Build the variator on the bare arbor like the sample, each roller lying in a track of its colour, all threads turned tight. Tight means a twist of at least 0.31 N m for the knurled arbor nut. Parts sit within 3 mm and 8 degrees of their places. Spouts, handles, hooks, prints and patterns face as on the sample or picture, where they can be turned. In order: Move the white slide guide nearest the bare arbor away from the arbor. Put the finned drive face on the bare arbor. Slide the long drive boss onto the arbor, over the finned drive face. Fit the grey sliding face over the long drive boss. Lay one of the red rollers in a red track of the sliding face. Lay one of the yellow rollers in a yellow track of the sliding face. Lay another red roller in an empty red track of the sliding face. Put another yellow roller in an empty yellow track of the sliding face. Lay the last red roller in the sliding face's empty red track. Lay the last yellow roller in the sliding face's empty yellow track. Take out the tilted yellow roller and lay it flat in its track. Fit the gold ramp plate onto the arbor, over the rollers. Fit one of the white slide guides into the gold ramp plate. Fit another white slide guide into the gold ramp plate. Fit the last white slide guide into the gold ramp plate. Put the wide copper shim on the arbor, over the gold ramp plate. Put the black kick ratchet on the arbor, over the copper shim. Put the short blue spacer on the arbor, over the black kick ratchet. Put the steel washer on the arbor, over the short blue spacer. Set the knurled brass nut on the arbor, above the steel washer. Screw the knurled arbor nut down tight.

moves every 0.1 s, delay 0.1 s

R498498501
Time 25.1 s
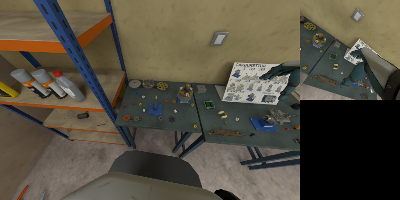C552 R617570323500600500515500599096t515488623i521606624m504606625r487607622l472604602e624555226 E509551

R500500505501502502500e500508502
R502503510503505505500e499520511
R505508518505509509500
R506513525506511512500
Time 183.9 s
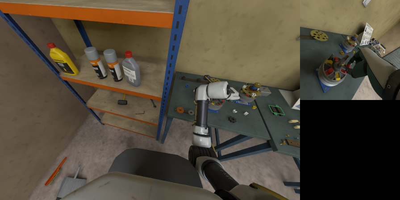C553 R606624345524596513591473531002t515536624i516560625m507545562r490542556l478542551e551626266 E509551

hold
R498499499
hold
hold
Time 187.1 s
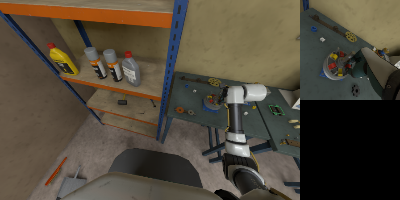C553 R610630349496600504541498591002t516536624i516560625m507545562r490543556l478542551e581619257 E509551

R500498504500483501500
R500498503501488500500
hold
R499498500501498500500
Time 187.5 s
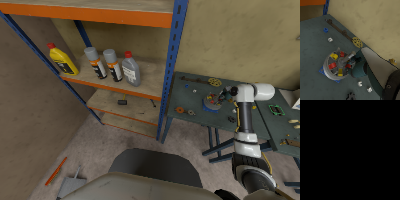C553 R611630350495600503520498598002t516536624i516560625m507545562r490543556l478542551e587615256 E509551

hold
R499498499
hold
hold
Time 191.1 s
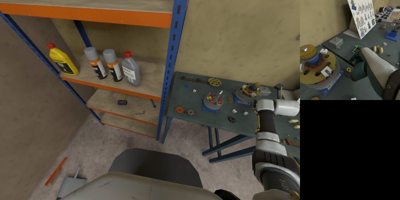C553 R678638347500581559600499502017t515524624i515569626m506543574r490540566l478539559e599604257 E509551

hold
hold
R498498499
hold
hold
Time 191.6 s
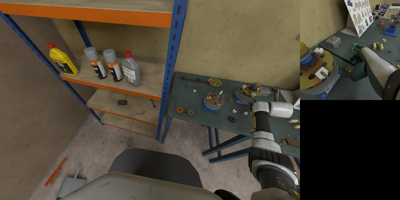C553 R679642348502580560600499498017t515524624i515569626m506543574r490540566l478539559e597605260 E509551

hold
R498504500
R498511501500500501500
R498515500
R498514500
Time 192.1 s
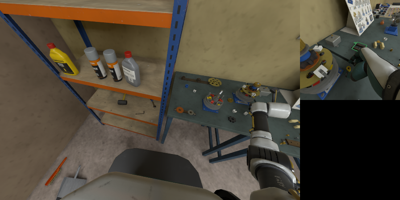C553 R679645348501580560600500498017t515524624i515569626m506543574r490540566l478539559e596605261 E509551

R499508499
hold
hold
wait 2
R498497498
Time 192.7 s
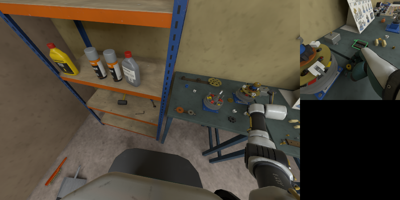C553 R679649348501580560600500498017t515524624i515569626m506543574r490540566l478539559e595605263 E509551

R498497497
R499497497501500499500
R499498498
hold
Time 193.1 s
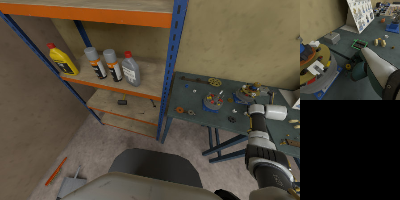C553 R679649348501580560600500498017t515524624i515569626m506543574r490540566l478539559e595605262 E509551

R498497499500500500500
hold
hold
R499498499t500505500i500494500
hold
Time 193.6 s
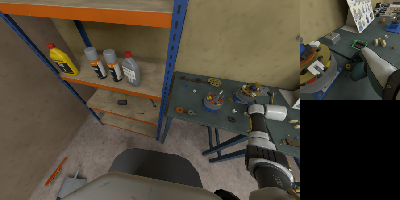C553 R679648348501580560600500498017t515524624i515569626m506543574r490540566l478539559e595605261 E509551

Rt500505500i500494500
Rt500504500i501494500
Rt500504500i501494500
Rt499504500i500494500
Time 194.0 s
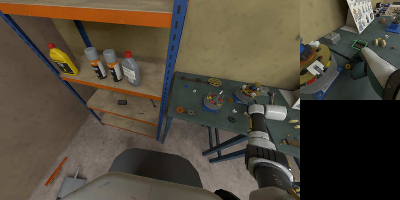C553 R679649348501580560600500498007t516530624i516562626m506543574r490540566l478539559e595605262 E509551

Rt500502499i500497499
Rt500506498i501493497m500500499r500500499l501500499
Rt501510497i502489496m500500497r500500497l501500497
Rt501512496i502489496
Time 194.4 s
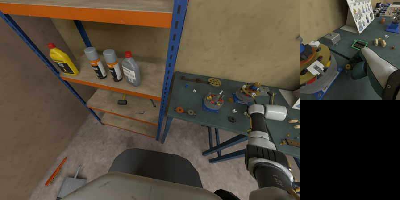C553 R679649348501580560600500498006t515530624i516559625m506543574r490540566l479539559e595605262 E509551

R498494499t501512497m500500497r500500497
R498488499499499499500m500500497r500500497l501500498
R496482497495495496500m500500497l501500498
R493479493488490491500m500500497r500500497l500500498
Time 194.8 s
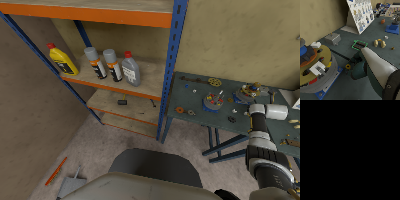C553 R679647348501580560600499499005t515531624i516559625m506544570r490540562l479539556e595605261 E509551

R490479490482485487500m500500497r500500497l500500498
R487482488479482484500
R485485486478480483500t502511497m500500497r500501497l500501498
R484487484477480483500
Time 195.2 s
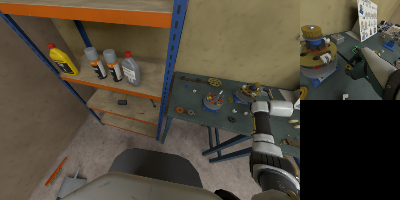C553 R675640344507591541597484520005t515531624i516559625m506544567r490540559l479539553e597606256 E509551

R482489482477480483500m500500497
R480491481477481483500
R479494479478481483500m500501498r499501499l500501499
R479496479478481484500
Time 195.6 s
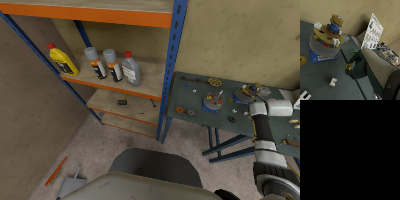C553 R669637336521597515583474550005t515531624i516559625m506544564r490541557l479540552e598609248 E509551

R479500478477481484500
R479503480476481483500r500502499l500501499
R480506480476481483500
R481509481477481483500
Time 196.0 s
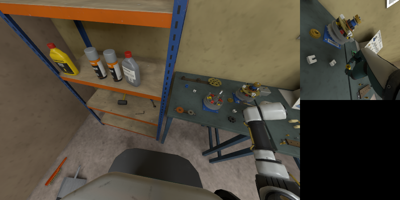C553 R663638328541591494561477576006t515531624i516559625m506545563r490542556l478542551e598612239 E509551

R482512482477481484500
R483515484477481484500
R485517486480483486500
R489517490485487489500
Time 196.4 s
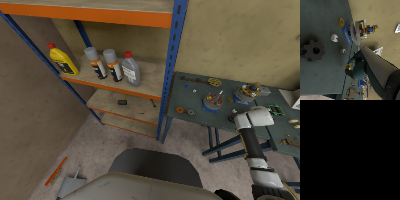C553 R657643321563576482537492593006t515531624i516559625m506545563r490543556l478542550e594616233 E509551

R493516494491492494500
R496513498496496497500
R498508499
R498503500500500500500
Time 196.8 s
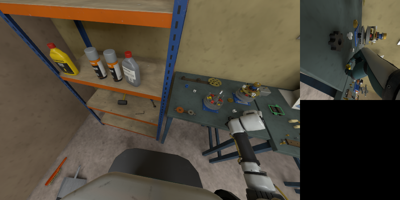C553 R655649319570568480527500596006t515531624i516559625m506545563r490543556l478542550e590619230 E509551

hold
hold
hold
R500499500500500501500t501506499i500495499
R500499500501500502500t501500500i501500500
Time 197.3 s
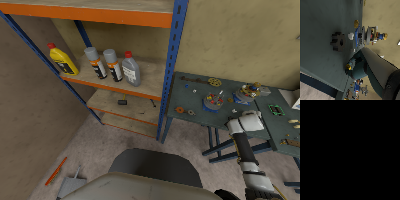C553 R655649319570568480527500596006t515531624i516559625m506545563r490543556l478542550e590620230 E509551

Rt500498500i500502500
Rt500496500i500504500
Rt500490500i499512500m500500502r500499502l500499501
R499499500t500490500i499514500m500497504r500496504l501498505
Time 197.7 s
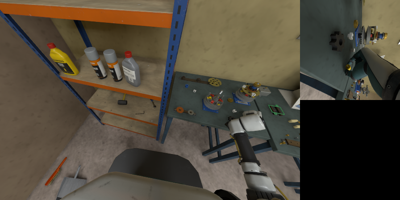C553 R655649319569570481527500596010t515528624i516561625m506545563r490543556l478542550e590619230 E509551

Rt500495500i499514500m500500505r500499505l500498504
Ri499509500m500500506r500499503l501498506
Rm500500506r500501505
R499497500501504501500t501502500i500501500m500500506r500499506l501499504
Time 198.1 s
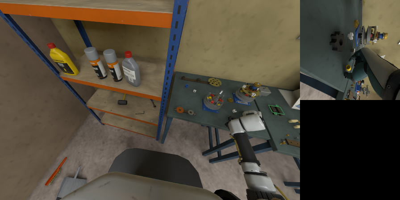C553 R655649319569570481527500596025t514521624i515577625m506544569r490541561l478539556e590619230 E509551

R500496500504511502500t501509499i501491499m500500503r500500504l500500502
R502494500508520504500t502518496i503481497m500500498r500500499l500501499
R503493500511529505500t502526492i503474493r500500497l501500497
R504491501513534506500t499493501i499503501m500500502r500500501l500500501
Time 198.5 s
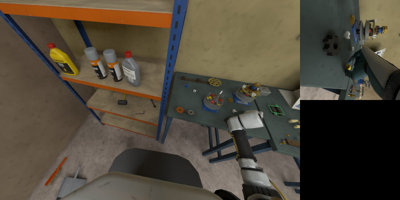C553 R656648318562574474543495590006t516533622i516565624m506543572r490541564l478539558e589620233 E509551

R503493501514537507500t499485503i498510503m500500502r500500502l500500502
R503494501514537508500t499483503i499512503m500500502r500500502l500500502
R503496501515538509500t500493501i500504501m500500501r500500501
R503497500515537509500t500499500
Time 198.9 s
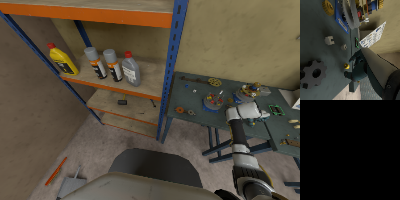C553 R657647318539585464580488558023t515520625i515573626m506543573r490540565l479539559e586620246 E509551

R503497500515537508500t500502500i500498499
R503497499515537508500
R502497499515537509500
R502498498514534508500
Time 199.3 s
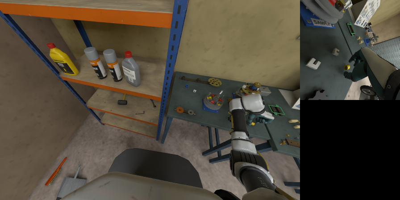C553 R657647318512595470599491511021t515521625i515572625m507543574r490540566l479539559e586615259 E509551

R501498498511528506500
R501498498508519504500
R500497499504510502500
hold
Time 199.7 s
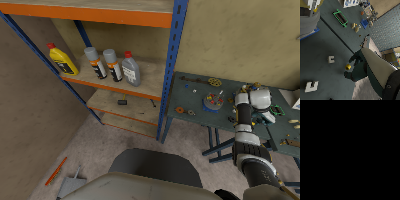C553 R657648318496598483597500477021t515522625i515572625m507543574r490540566l479539559e588609266 E509551

hold
hold
R499498499500505500500
R499498499500510500500
R499498499500515500500
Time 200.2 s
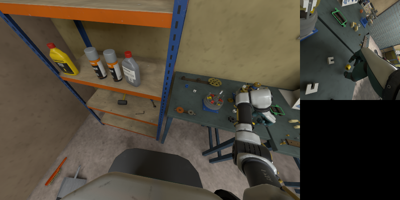C553 R657647318495598483597500474021t515522625i515572625m507543574r490540566l479539559e588608267 E509551

R499498500500517499500
R500498499500518499500
R500498499500517499500
R499498499500516500500
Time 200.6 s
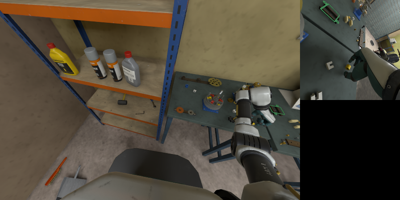C553 R657648318492598484589500454021t515522625i515572625m507543574r490540566l479539559e587603274 E509551

R499498499500513500500
R499498499500508500500
hold
R498497499500501500500
